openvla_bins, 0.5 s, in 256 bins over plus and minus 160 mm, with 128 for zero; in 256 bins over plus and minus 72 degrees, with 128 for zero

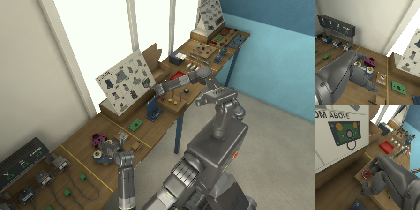R 3 -65 1538, -16 60 78, 29 -72 62, 30, tips 16 16 107, 16 78 108, 6 44 75, -10 40 66, -21 39 60. L -240 199 1079, 5 -14 99, 100 2 -4, 96, tips 15 12 123, 21 -106 124, 4 -106 125, -13 -107 122, -28 -104 102. Base. Camera 1145, -2 -67 -74

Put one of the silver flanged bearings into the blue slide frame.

130 130 137 127 128 128 79 128 128 128 128 128 128 128 128 128 128 128 128 128 128 128 128 128 128 128 128 128 255 128 128 128 128 128 128 128 128 128 128 128 128 128 128 128 128 128 128
